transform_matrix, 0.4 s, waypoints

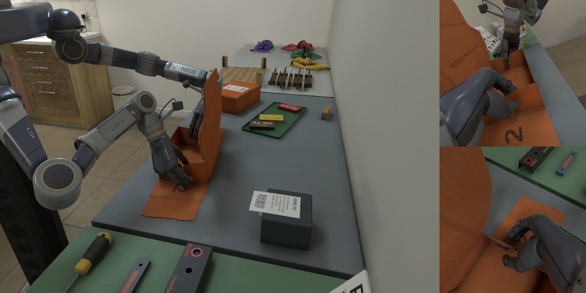R 521 -100 41, 48 35 -80, 10 -93 -34, 35, tips 15 22 124, 24 72 125, 6 72 125, -10 40 66, -22 39 59. L 506 138 48, -28 -35 -89, -7 94 -35, 0, tips 17 -41 123, 26 -52 125, 7 -53 127, -10 -43 56, -22 -41 51. Base. Camera 665 -838 539, -6 87 -48, 100 6 -1
right matrix: 0.869 0.104 0.484 0.521 -0.082 -0.934 0.348 -0.100 0.488 -0.343 -0.803 0.041; gripper: 0.035; thumb: 0.015 0.022 0.124; index: 0.024 0.072 0.125; middle: 0.006 0.072 0.125; ring: -0.010 0.040 0.066; little: -0.022 0.039 0.059
left matrix: -0.956 -0.068 -0.284 0.506 0.038 0.936 -0.350 0.138 0.290 -0.345 -0.893 0.048; gripper: 0.000; thumb: 0.017 -0.041 0.123; index: 0.026 -0.052 0.125; middle: 0.007 -0.053 0.127; ring: -0.010 -0.043 0.056; little: -0.022 -0.041 0.051
base: 0.000 0.000 0.000

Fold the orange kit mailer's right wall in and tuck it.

right matrix: 0.901 0.083 0.427 0.519 -0.089 -0.925 0.368 -0.096 0.426 -0.369 -0.826 0.055; index: 0.023 0.072 0.125; ring: -0.010 0.041 0.066; little: -0.021 0.039 0.059
left matrix: -0.950 -0.081 -0.301 0.507 0.028 0.939 -0.343 0.139 0.311 -0.334 -0.890 0.035; thumb: 0.019 -0.066 0.110; index: 0.020 -0.038 0.119; middle: 0.005 -0.036 0.116; little: -0.021 -0.041 0.051
